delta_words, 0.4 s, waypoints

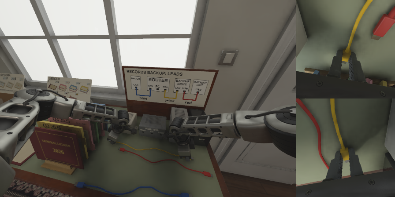R 200 505 286, 35 93 -8, 22 0 98, 15. L -205 506 380, -39 91 9, -23 0 -97, 15. Base. Camera 521, 0 50 87, 100 0 0

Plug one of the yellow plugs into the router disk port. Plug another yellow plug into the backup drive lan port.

R left 4 up 9 away 1 close 15 L right 4 up 9 near 2 close 15
